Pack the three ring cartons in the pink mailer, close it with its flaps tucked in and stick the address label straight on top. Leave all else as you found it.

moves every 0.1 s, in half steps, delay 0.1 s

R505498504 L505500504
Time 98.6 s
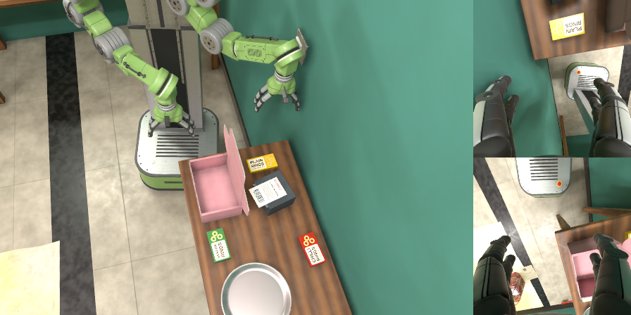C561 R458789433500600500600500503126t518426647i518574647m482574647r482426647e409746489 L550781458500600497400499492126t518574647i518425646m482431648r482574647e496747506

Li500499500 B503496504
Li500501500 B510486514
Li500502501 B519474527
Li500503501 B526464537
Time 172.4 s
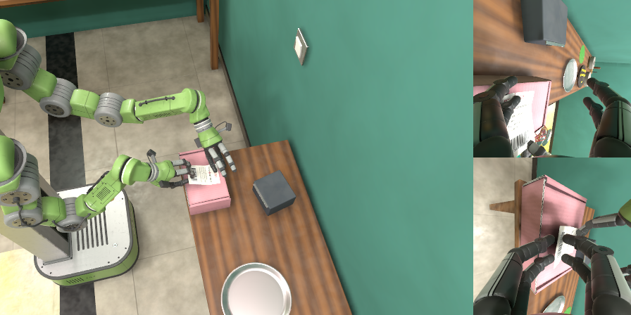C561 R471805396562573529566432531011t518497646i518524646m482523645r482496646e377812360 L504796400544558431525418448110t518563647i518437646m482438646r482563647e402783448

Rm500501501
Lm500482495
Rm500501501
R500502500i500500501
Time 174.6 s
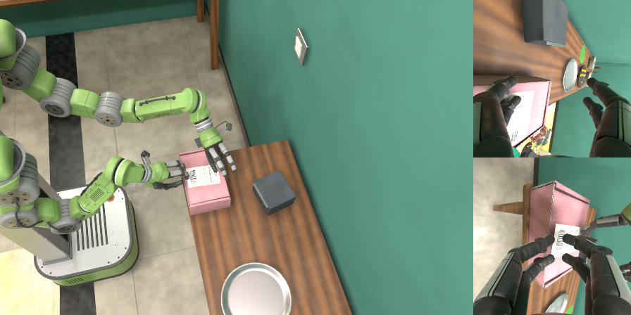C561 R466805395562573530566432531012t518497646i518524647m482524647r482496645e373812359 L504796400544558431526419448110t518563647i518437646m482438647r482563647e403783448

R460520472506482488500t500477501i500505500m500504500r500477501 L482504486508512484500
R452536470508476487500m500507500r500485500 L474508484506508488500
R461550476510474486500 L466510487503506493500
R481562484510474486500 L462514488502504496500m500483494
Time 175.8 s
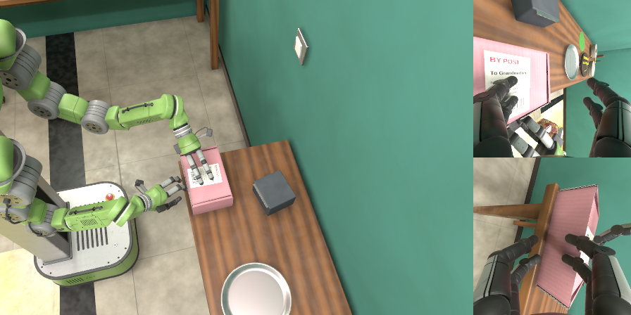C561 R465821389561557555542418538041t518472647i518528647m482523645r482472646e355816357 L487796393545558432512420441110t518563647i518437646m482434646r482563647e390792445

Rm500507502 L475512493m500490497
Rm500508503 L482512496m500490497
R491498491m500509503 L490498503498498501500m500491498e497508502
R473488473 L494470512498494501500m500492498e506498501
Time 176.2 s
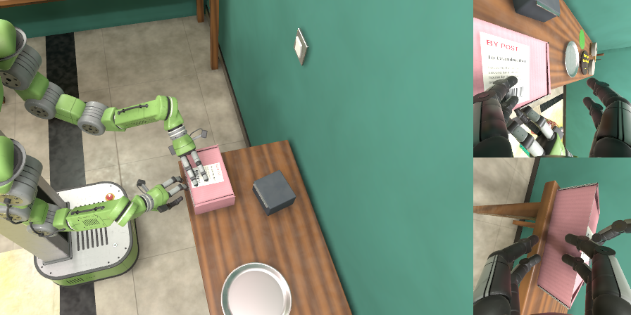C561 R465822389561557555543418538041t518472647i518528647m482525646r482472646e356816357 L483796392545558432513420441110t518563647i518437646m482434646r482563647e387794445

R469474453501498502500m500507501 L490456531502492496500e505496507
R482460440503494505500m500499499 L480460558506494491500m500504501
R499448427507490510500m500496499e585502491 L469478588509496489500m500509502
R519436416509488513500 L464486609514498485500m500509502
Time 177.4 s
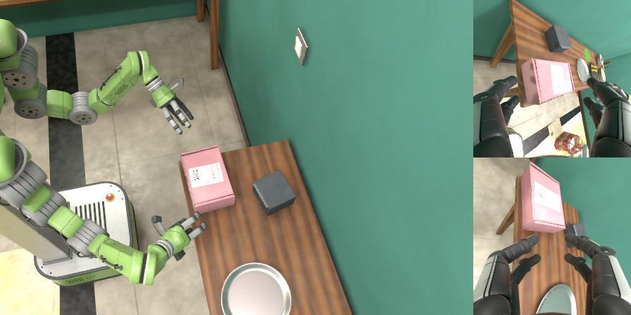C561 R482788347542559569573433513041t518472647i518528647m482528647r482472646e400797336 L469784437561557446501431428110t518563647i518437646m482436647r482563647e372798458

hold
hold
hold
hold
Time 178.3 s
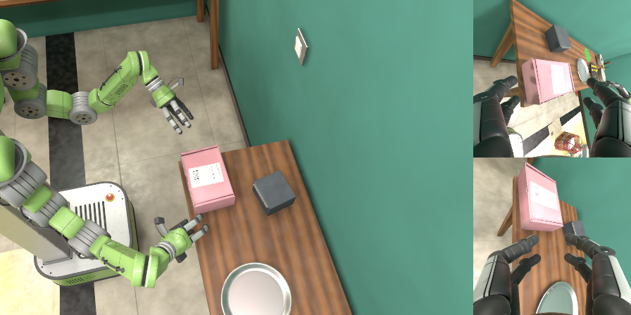C561 R482787346542559569574434511041t518472647i518528647m482528647r482472646e402795335 L469784437561557446501431428110t518563647i518437646m482436647r482563647e372798458

hold
hold
hold
hold
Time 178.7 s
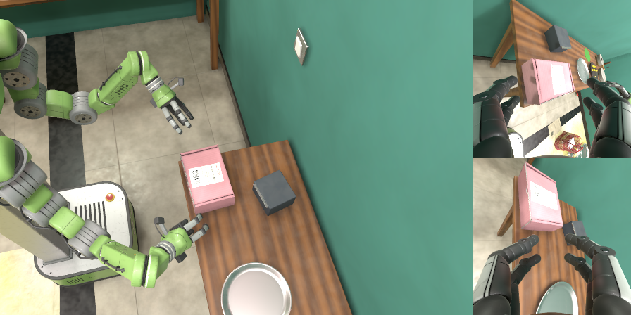C561 R482787346542559569574434511041t518472647i518528647m482528647r482472646e402795335 L469784437561557446501431428110t518563647i518437646m482436647r482563647e372798458

hold
hold
hold
hold
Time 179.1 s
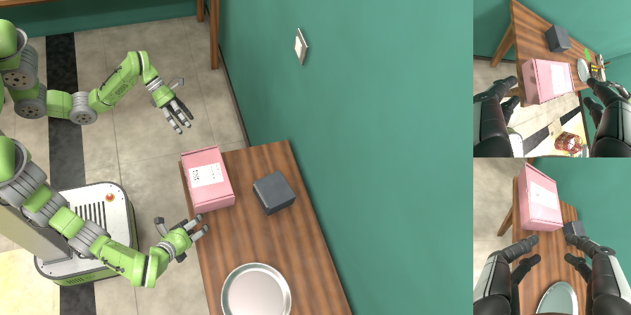C561 R482787346542559569574434511041t518472647i518528647m482528647r482472646e402795335 L469784437561557446501431428110t518563647i518437646m482436647r482563647e372798458

done
